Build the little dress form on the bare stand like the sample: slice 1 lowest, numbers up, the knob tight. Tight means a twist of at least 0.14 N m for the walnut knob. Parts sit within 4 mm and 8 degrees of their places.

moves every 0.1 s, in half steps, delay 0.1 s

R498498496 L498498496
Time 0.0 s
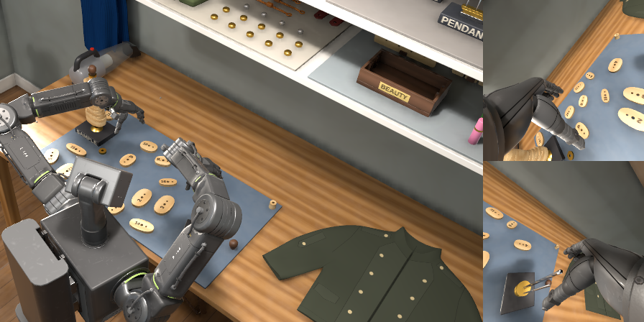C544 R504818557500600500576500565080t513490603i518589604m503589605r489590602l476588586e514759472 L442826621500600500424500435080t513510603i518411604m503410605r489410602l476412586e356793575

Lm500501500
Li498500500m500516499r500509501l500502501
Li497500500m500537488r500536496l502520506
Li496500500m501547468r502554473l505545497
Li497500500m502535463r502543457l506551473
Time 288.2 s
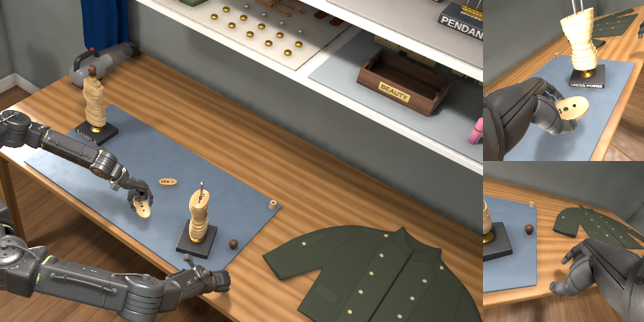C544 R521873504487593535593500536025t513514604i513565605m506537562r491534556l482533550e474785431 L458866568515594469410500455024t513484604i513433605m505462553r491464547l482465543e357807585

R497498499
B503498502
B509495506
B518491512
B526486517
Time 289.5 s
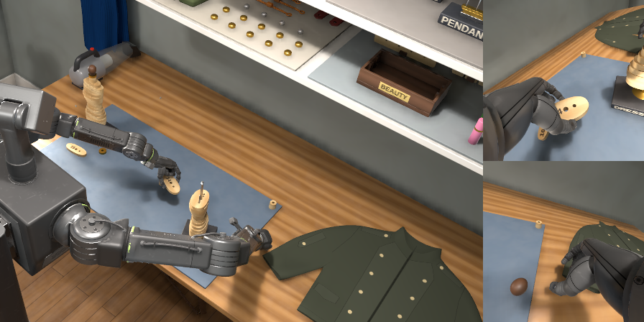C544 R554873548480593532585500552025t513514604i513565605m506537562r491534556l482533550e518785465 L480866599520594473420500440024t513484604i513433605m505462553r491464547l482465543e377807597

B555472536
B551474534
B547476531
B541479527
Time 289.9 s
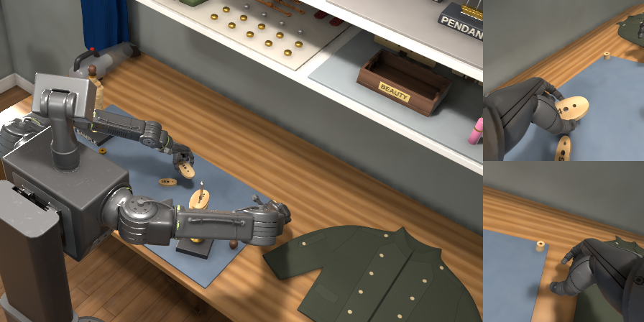C544 R570874575477593530579500561025t513514604i513565605m506537562r491534556l482533550e542785489 L491866619523594475427500432024t513484604i513433605m505462553r491464547l482465543e388807606

B535482523
B528486519
B520489514
B512494508
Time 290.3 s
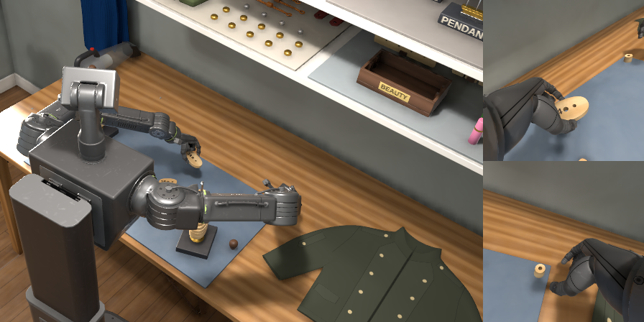C544 R577873593475593528575500566025t513514604i513565605m506537562r491534556l482533550e557785506 L496866631524594476431500428024t513484604i513433605m505462553r491464547l482465543e395807612

hold
hold
hold
hold
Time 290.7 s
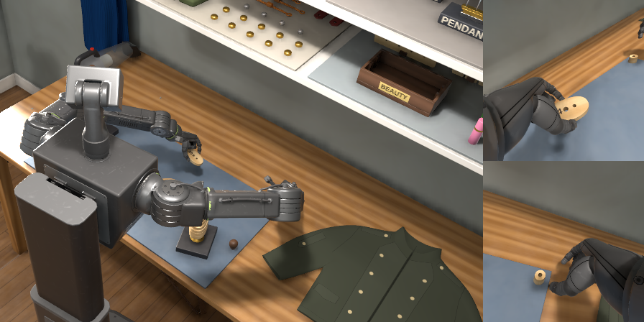C544 R578873595475593528575500566025t513514604i513565605m506537562r491534556l482533550e560785510 L496866633525594477432500427024t513484604i513433605m505462553r491464547l482465543e396807614

hold
hold
L497498499
hold
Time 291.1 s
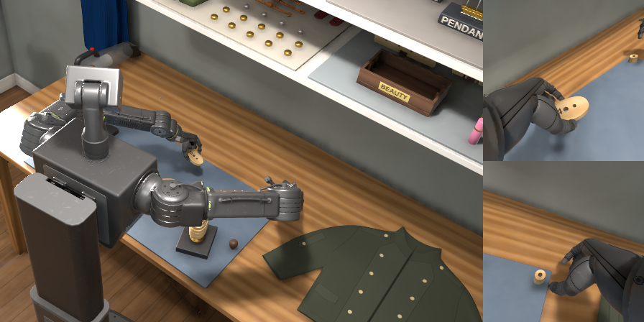C544 R578873595475593528575500566025t513514604i513565605m506537562r491534556l482533550e559785510 L497866633525594477432500427024t513484604i513433605m505462553r491464547l482465543e396807614

hold
hold
hold
L500488488500504500500
L501476477499508498500
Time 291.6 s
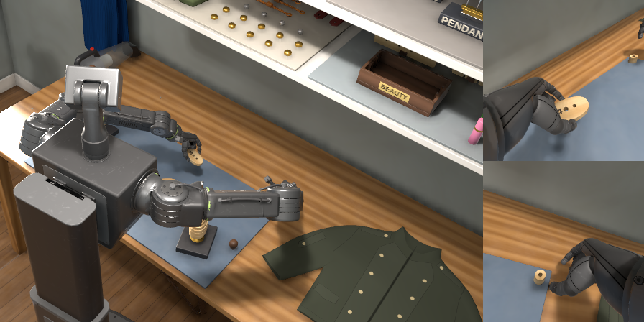C544 R578873595475593528575500566025t513514604i513565605m506537562r491534556l482533550e559785510 L496866633525594477432500427024t513484604i513433605m505462553r491464547l482465543e396807614

L504454457498518496500
L508436439496528497500
L512420423495538496500t502489498
L514410413494544497500t502486497i501513498
